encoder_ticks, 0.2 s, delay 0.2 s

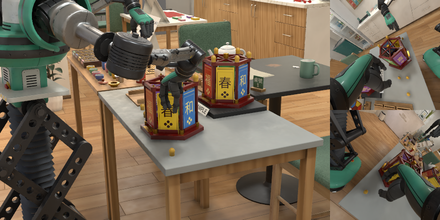R joints 25 75 -37 112 107 -64 -67, 362 -254 926, 0 1 -100, 4 100 1, 31, tips 15 24 124, 23 70 126, 7 70 125, -10 41 66, -22 39 60. L joints 58 39 -37 90 89 -92 -45, 499 151 1067, -1 0 -100, -11 99 0, 20, tips 15 -23 124, 15 -71 126, 6 -44 74, -10 -41 66, -22 -39 60. Torso joints 327. Base. Camera -449 -1445 1398, 52 79 -32, 83 -56 -3
2333,2907,1624,3321,3260,1314,1281,31,15,24,124,23,70,126,7,70,125,-10,41,66,-22,39,60,2705,2488,1630,3069,3058,1005,1530,20,15,-23,124,15,-71,126,6,-44,74,-10,-41,66,-22,-39,60,327,0,0,2048

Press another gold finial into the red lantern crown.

2272,2839,1579,3230,3219,1347,1148,31,15,24,124,23,69,126,7,70,125,-10,41,66,-21,39,60,2705,2488,1630,3068,3058,1005,1530,20,15,-22,124,15,-71,125,6,-44,74,-10,-41,65,-21,-39,60,327,0,0,2048
